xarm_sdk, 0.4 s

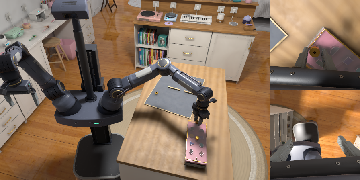R 397 -203 1284, 0 0 -100, 0 -100 0, 110. L 254 710 961, -1 0 -100, 95 32 -1, 32. Base. Camera 1144 317 1983, -76 1 -65, 2 100 -1
right.set_servo_cartesian([396.6, -202.7, 1284.1, 180.0, 0.1, 0.0])
right.set_gripper_position(850)
left.set_servo_cartesian([254.2, 710.2, 960.9, -179.7, 0.0, 108.8])
left.set_gripper_position(250)
base.move(0.0, 0.0, 0.0)

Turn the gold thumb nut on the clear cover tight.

right.set_servo_cartesian([396.4, -202.7, 1284.2, 180.0, 0.0, -0.1])
left.set_servo_cartesian([254.6, 709.9, 960.6, -179.9, -0.1, 159.3])
base.move(0.1, 0.0, 0.0)
